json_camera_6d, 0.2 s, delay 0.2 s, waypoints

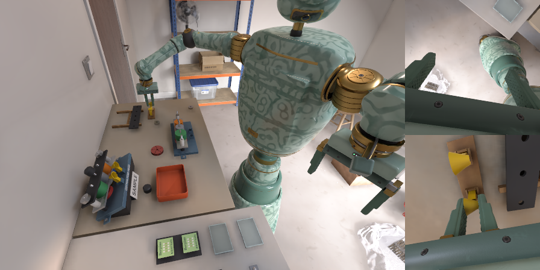R -301 -181 1122, -1 77 64, -98 12 -16, 19. L 297 113 425, -2 77 63, -54 -54 65, 110. Base. Camera 1528, 2 -77 -63
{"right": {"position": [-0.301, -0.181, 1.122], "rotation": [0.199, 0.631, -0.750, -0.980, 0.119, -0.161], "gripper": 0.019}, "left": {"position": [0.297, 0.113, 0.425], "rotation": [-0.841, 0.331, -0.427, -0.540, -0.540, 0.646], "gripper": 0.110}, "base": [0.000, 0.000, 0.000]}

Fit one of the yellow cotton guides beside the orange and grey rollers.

{"right": {"position": [-0.291, -0.201, 1.094], "rotation": [0.199, 0.631, -0.750, -0.980, 0.118, -0.161], "gripper": 0.009}, "left": {"position": [0.297, 0.113, 0.425], "rotation": [-0.842, 0.331, -0.427, -0.540, -0.540, 0.646], "gripper": 0.110}, "base": [0.000, 0.000, 0.000]}
